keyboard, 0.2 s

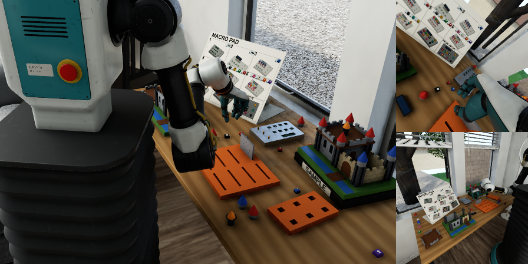R 115 602 1150, 0 100 1, 75 -1 67, 23, tips 14 28 125, 23 66 125, 6 66 126, -10 40 66, -21 39 59. Base. Camera 728, 0 50 87, 100 0 0

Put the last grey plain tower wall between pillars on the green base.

> d21 f2 s25 e8
